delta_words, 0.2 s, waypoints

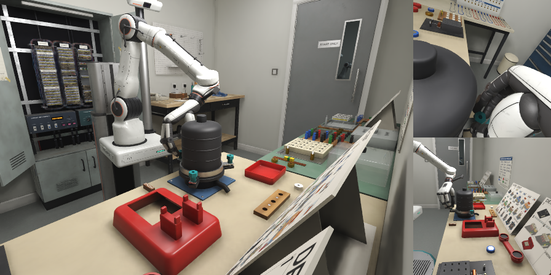R -92 272 742, 9 97 -24, -94 0 -34, 16, tips 22 48 176, 34 85 178, 9 86 177, -14 57 90, -30 56 81. Base. Camera 361, 0 29 96, 100 -1 0

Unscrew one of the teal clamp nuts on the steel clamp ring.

R left 2 ccw 27 close 15t501511497i499492497m500495499r500500496l501501496 B500500500
